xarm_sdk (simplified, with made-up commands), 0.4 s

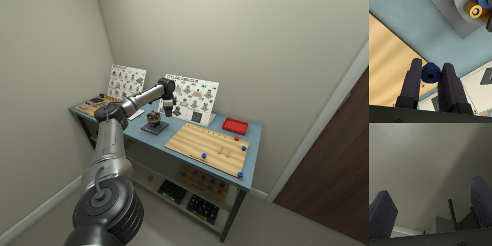R 377 -427 292, 0 0 -100, 0 -100 0, 94. L 152 831 137, 1 0 -100, -2 100 0, 24. Base. Head 84 35. Camera 169 88 580, 9 82 -57, 99 -10 0
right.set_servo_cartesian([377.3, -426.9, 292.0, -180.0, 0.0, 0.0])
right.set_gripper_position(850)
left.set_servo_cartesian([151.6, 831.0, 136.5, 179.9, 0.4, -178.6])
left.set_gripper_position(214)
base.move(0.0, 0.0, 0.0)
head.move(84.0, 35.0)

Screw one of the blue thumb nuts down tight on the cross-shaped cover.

right.set_servo_cartesian([377.3, -426.8, 291.9, -180.0, 0.0, 0.0])
left.set_servo_cartesian([67.1, 847.8, 150.1, 180.0, 0.1, -146.6])
left.set_gripper_position(161)
base.move(-0.1, 0.0, 0.0)
